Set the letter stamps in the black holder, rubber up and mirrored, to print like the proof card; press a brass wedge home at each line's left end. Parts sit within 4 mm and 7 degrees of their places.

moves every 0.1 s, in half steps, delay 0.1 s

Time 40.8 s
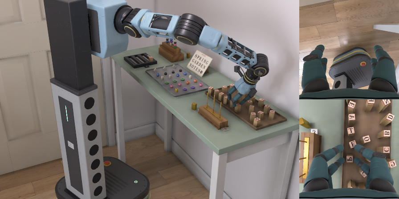C528 R591691599477588541587500548024t519480631i519520631m481520631r481480631e537605574 L389793741500600500595500530112t519566631i519434631m481434631r481566631e377663743

R498504500
hold
Rt500505500i500495500m500496500r500504500
hold
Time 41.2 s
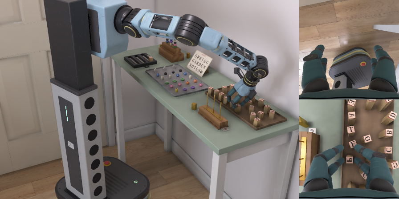C528 R591692599477588541587500548024t519480631i519520631m481520631r481480631e537606574 L389793741500600500595500530112t519566631i519434631m481434631r481566631e377663743

Rr500504500
Rt500503499i500495499m500496499r500504499
R498496500t500507497i500488495m500489496r500511496
R498490500t500510496i500484493m500483494r500517494
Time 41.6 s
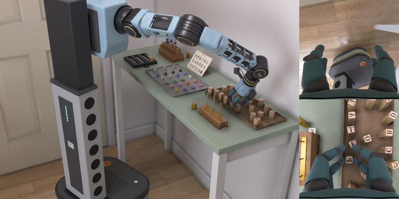C528 R591692599477589541587500548012t519486631i519514631m481516631r481484631e537606574 L389793741500600500595500530112t519566631i519434631m481434631r481566631e377663743

R498480500t500507498i500488495m500486495r500514495
R498466500t500495502i500508503m500500501r500500501
R498456500t500493503r500499501
R498452502m500500501
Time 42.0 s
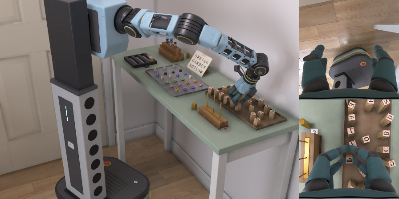C528 R591689599477589540587500548002t519489629i519508628m481516631r481485631e536605574 L389793741500600500595500530112t519566631i519434631m481434631r481566631e377663743

R498456500i500505502
R498470502r500501500
R498484500
Rm500498499r500502499
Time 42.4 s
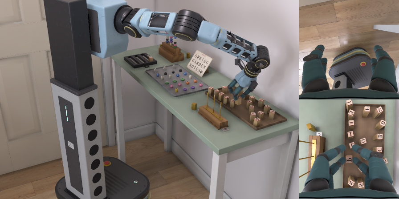C528 R591682599478589540588500548014t519485631i519515631m481516632r481484632e534601573 L389793741500600500595500530112t519566631i519434631m481434631r481566631e377663743

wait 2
Rr500502499
Rm500498499
R496498501r500503499
R495498503m500497499
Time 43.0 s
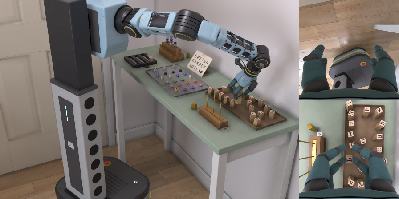C528 R591682599477589541587500548014t519485631i519515631m481516631r481484631e534601573 L389793741500600500595500530112t519566631i519434631m481434631r481566631e377663743

hold
hold
hold
R492480507
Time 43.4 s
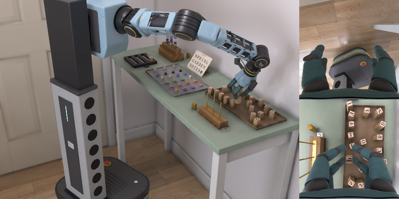C528 R591682599477589541587500548014t519485631i519515631m481516631r481484631e534601573 L389793741500600500595500530112t519566631i519434631m481434631r481566631e377663743

R486462519r500504499e486468497
R468452546
R447458576m500497499
R429472603502502500500m500496499
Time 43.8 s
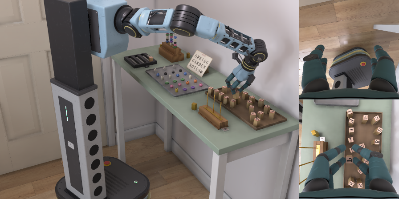C528 R588677604478589540588500548014t519485631i519515631m481516631r481485631e532597572 L389793741500600500595500530112t519566631i519434631m481434631r481566631e377663743

R417484621
R411494630502502502500
R410496634
R410498634e502482511
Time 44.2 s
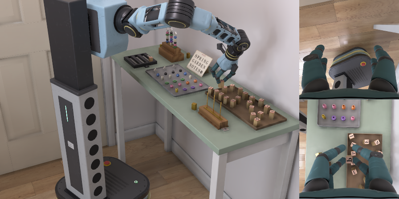C528 R574674624478589540588500548014t519485631i519515631m481516631r481485631e527589571 L389793741500600500595500530112t519566631i519434631m481434631r481566631e377663743

R410498634e513486517
R408498634504502501500m500496499
R410498634
R410498634r500504499
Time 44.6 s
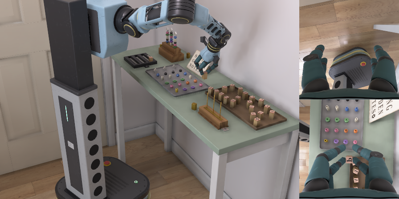C528 R559674647478589540588501547014t519485631i519515631m481516631r481485631e529586574 L389793741500600500595500530112t519566631i519434631m481434631r481566631e377663743

R410498632
R416498623
R420498614503500503500m500495499e559594529
R432498596e550666517
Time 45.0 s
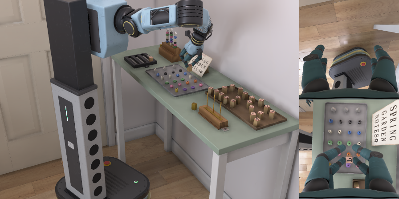C528 R544674669477589540588501547014t519485631i519515631m481516631r481485631e537592578 L389793741500600500595500530112t519566631i519434631m481434631r481566631e377663743

R451498575504504501500
R467496560r500505499
R472498553
R468498552
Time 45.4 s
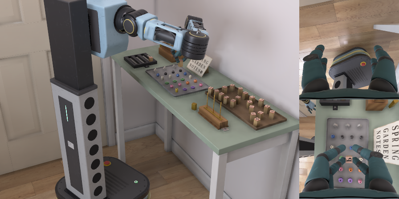C528 R536674682477588542589501546014t519485631i519515631m481515632r481484631e543623582 L389793741500600500595500530112t519566631i519434631m481434631r481566631e377663743

R464500554
R449498573500502500500m500495498
R432498598
R417498621r500505498
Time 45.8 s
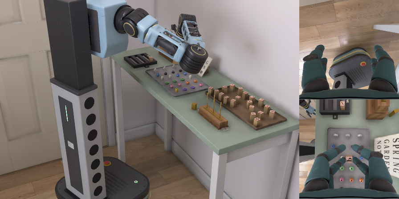C528 R529674693477588542589501545014t519485631i519515631m481515632r481485632e544641593 L389793741500600500595500530112t519566631i519434631m481434631r481566631e377663743

R411498630
R408498632
R408498632502502500500
R411502630
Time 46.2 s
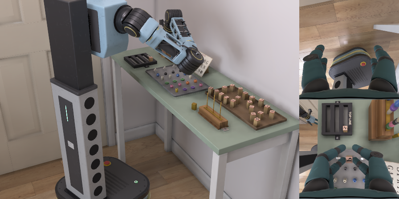C528 R515674715477588541589502545014t519485631i519515631m481515631r481485631e543655620 L389793741500600500595500530112t519566631i519434631m481434631r481566631e377663743

R411510628504502501500
R423530610m500495498
R438550587
R462560553r500506498
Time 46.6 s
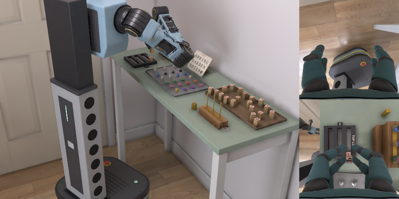C528 R500677736477588541589502545014t519485631i519515631m481515631r481485631e536658645 L389793741500600500595500530112t519566631i519434631m481434631r481566631e377663743

R483558523
R497542503
Rm500495498
R503508497
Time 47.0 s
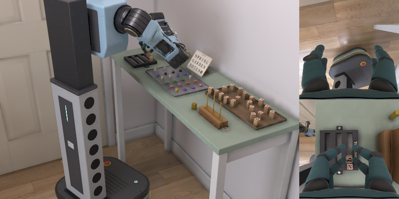C528 R496686742477588542589501545014t519485631i519515631m481515631r481485631e531660649 L389793741500600500595500530112t519566631i519434631m481434631r481566631e377663743

hold
hold
Rr500506497
hold
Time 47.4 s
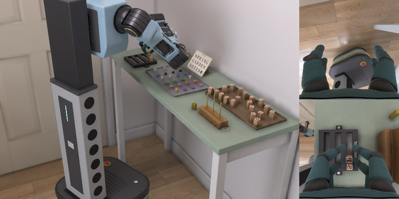C528 R497686742477588543590501544014t519485631i519515631m481515631r481485631e531661648 L389793741500600500595500530112t519566631i519434631m481434631r481566631e377663743

hold
R503500495
hold
hold
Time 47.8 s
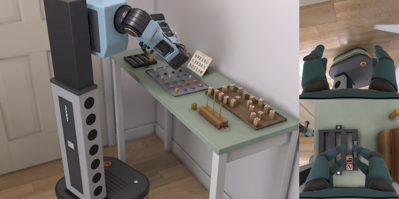C528 R497686741477588543590501544014t519485631i519515631m481516631r481485630e531661648 L389793741500600500595500530112t519566631i519434631m481434631r481566631e377663743

Rr500505499
hold
hold
Rm500494498
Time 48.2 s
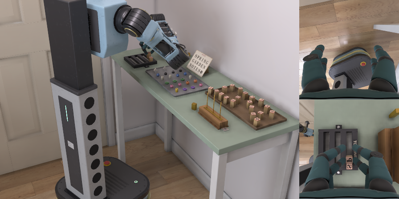C528 R497687741477588543590501544014t519485631i519515631m481515631r481485631e531661648 L389793741500600500595500530112t519566631i519434631m481434631r481566631e377663743

R501500496
R501506494500504498500
R502512492503504497500
R499516494503504497500
R501514494
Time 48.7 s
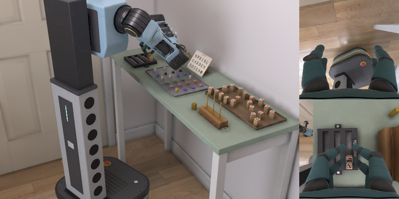C528 R497688741479588543590501543014t519485631i519515631m481515631r481485631e531661647 L389793741500600500595500530112t519566631i519434631m481434631r481566631e377663743

R501512496
R501510494
R502508492
R502506492
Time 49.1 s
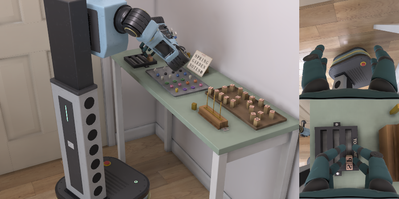C528 R497690740480587544591499542014t519485631i519515631m481515631r481485631e531662645 L389793741500600500595500530112t519566631i519434631m481434631r481566631e377663743

R501506494
R501506496
hold
R500502498r500506499
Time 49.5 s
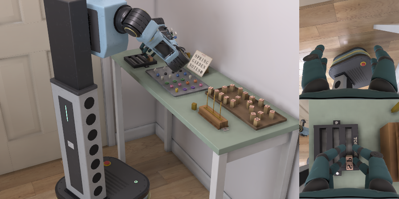C528 R498691740480587544591499542014t519485631i519515631m481515631r481485631e531663644 L389793741500600500595500530112t519566631i519434631m481434631r481566631e377663743

hold
Rm500493499
hold
Rt500495500i500505500m500499499r500500499
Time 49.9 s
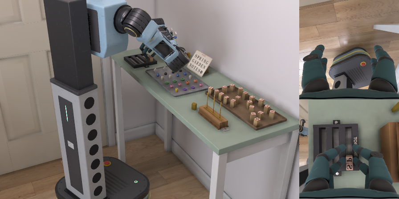C528 R498692740480587544591499542014t519485631i519515631m481515631r481485631e531663644 L389793741500600500595500530112t519566631i519434631m481434631r481566631e377663743

Rm500500498r500499498
Rm500501498r500498498
Rr500498499
R500492498m500501500
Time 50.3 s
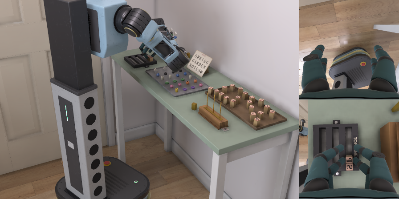C528 R498692740480587544591499542023t519480631i519519631m481516630r481483630e531663644 L389793741500600500595500530112t519566631i519434631m481434631r481566631e377663743

R501472496m500503501r500498501
R506452489500502500500r500498501
R526436467500506500500m500503501r500498501
R550436439500510500500
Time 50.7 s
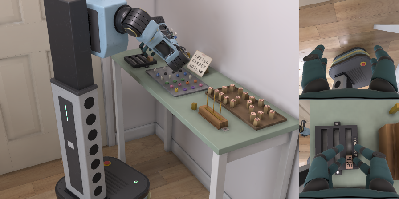C528 R498688739480587544591499542024t519480631i519520631m481518631r481481631e531662645 L389793741500600500595500530112t519566631i519434631m481434631r481566631e377663743

R575452408500516500500e547484416
R592472387498518500500
R601488374498520500500
R603496373498520500500
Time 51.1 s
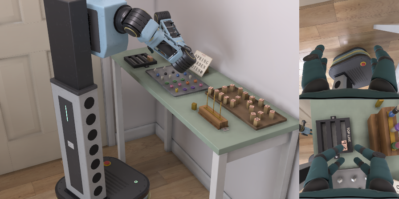C528 R509679727484587546594499535024t519480631i519520631m481520631r481480631e538659633 L389793741500600500595500530112t519566631i519434631m481434631r481566631e377663743

R601500372498522502500
R603502373498522502500
R604502371498522500500
R601502374498520500500
